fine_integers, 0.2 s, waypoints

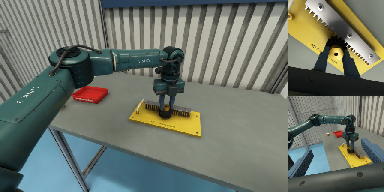R 367 -228 295, 28 96 -7, 96 -27 10, 110. L 552 79 71, 0 0 -100, 49 -87 0, 30. Base. Camera 114 29 383, 81 28 -52, 32 -95 0
36673,-22826,29493,-14351,-11951,-14473,11000,55234,7894,7051,-30395,-7892,44,3043,0,0,0

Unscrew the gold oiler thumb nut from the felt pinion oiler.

36708,-22812,29484,-14356,-11949,-14469,11000,55423,7962,7251,-27457,-15255,47,2231,0,14,0
